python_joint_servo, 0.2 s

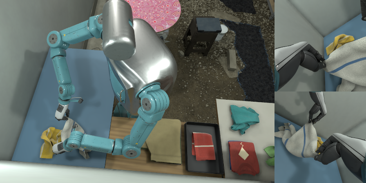R joints 74 28 -104 101 24 -49 71, 484 -33 138, 10 4 -99, 86 50 10, 1, tips 14 31 124, 21 47 124, 2 47 125. L joints 34 20 -38 92 14 -66 29, 555 137 138, 10 -1 -100, -98 18 -10, 0, tips 15 -34 124, 21 -50 125, 3 -49 125. Torso joints 382. Base. Camera 247 425 1213, -21 -35 -92, -88 48 2
right.servo_j([1.297, 0.489, -1.809, 1.761, 0.424, -0.860, 1.235])
right.gripper.move(0.001)
right.move_thumb(0.014, 0.031, 0.124)
right.move_index(0.021, 0.047, 0.124)
right.move_middle(0.002, 0.047, 0.125)
left.servo_j([0.588, 0.355, -0.665, 1.610, 0.242, -1.145, 0.508])
left.gripper.move(0.000)
left.move_thumb(0.015, -0.034, 0.124)
left.move_index(0.021, -0.050, 0.125)
left.move_middle(0.003, -0.049, 0.125)
torso.move(0.382)
base.move(0.000, 0.000, 0.000)

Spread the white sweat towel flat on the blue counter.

right.servo_j([1.315, 0.561, -1.769, 1.887, 0.380, -0.953, 1.294])
right.gripper.move(0.000)
right.move_thumb(0.019, 0.063, 0.111)
right.move_index(0.019, 0.028, 0.115)
right.move_middle(0.005, 0.037, 0.119)
left.servo_j([0.568, 0.375, -0.653, 1.752, 0.208, -1.214, 0.541])
left.move_thumb(0.019, -0.065, 0.111)
left.move_index(0.018, -0.029, 0.115)
left.move_middle(0.005, -0.040, 0.120)
